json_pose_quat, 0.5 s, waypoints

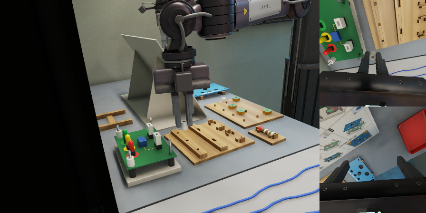R 430 -111 212, 0 0 -100, 0 -100 0, 110. L 351 462 104, -2 3 -100, -98 -18 1, 14. Base. Camera 334 938 322, 13 -93 -36, -99 -10 -9
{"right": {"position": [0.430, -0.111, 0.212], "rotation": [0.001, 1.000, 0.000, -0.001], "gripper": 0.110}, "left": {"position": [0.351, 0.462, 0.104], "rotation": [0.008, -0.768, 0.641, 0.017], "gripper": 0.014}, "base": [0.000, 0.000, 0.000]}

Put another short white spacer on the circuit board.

{"right": {"position": [0.429, -0.111, 0.212]}, "left": {"position": [0.382, 0.500, 0.104], "rotation": [0.011, -0.769, 0.639, 0.017], "gripper": 0.000}}
